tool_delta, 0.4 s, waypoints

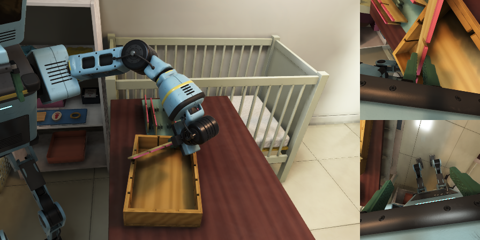R -393 367 534, 0 100 0, -75 0 -66, 110. L 23 659 783, -40 73 55, 42 68 -60, 12. Base. Camera 772, 4 58 81, 100 -7 0

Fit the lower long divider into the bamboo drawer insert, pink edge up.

L500495500500500500488 B500500500
